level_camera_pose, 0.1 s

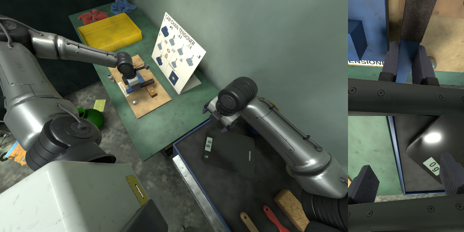R 170 437 179, 0 100 0, 63 0 -78, 94. L -227 568 442, 1 100 1, 48 0 -88, 23. Base. Camera 638, 0 92 40, 100 0 0
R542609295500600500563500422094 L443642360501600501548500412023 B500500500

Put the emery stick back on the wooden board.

R543609295 L444640360500600500548500412014
